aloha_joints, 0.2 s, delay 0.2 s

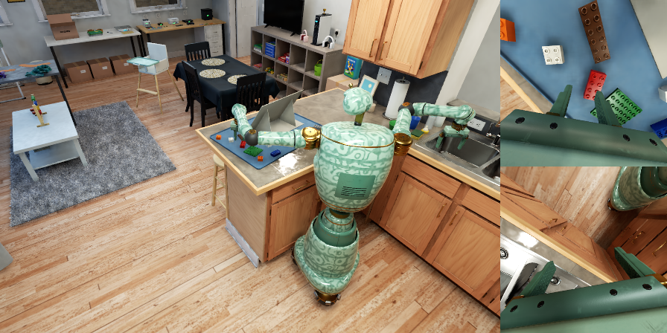R joints 110 13 68 114 25 129 2, 208 -567 180, 0 0 -100, 0 100 0, 110. L joints 118 99 -100 81 -134 119 -59, 327 672 61, 1 0 -100, -1 -100 0, 43. Torso joints 284. Base. Camera -1340 400 1098, 79 10 -60, 12 -99 0
[2.054, 1.727, -1.752, 1.411, -2.347, 2.078, -1.035, 0.39, 1.928, 0.232, 1.185, 1.986, 0.442, 2.260, 0.036, 1.00, 0.284, 0.000, 0.000, 0.000]

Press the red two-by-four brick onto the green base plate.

[2.043, 1.743, -1.744, 1.499, -2.339, 2.081, -0.998, 0.39, 1.929, 0.232, 1.185, 1.986, 0.442, 2.260, 0.036, 1.00, 0.284, 0.000, 0.000, 0.000]
